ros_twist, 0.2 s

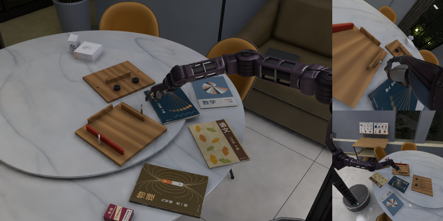R 534 -567 110, 4 3 -100, 50 -86 -1, 0, tips 28 65 80, 24 92 102, 4 34 54, -8 31 49, -19 31 46. Base. Camera 870 544 1020, -25 -73 -63, -95 31 2

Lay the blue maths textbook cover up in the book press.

twist: {linear: {x: -0.002, y: 0.001, z: 0.002}, angular: {x: 0.00, y: 0.00, z: 0.00}}
gripper: {position: 0.000}
thumb: {thumb_x: 0.000, thumb_y: 0.000, thumb_z: 0.000}
index: {index_x: 0.000, index_y: 0.000, index_z: 0.000}
middle: {middle_x: 0.000, middle_y: 0.000, middle_z: 0.000}
ring: {ring_x: 0.000, ring_y: 0.000, ring_z: 0.000}
little: {little_x: 0.000, little_y: 0.000, little_z: 0.000}
cmd_vel: {linear: {x: -0.021, y: 0.052}, angular: {z: 0.01}}
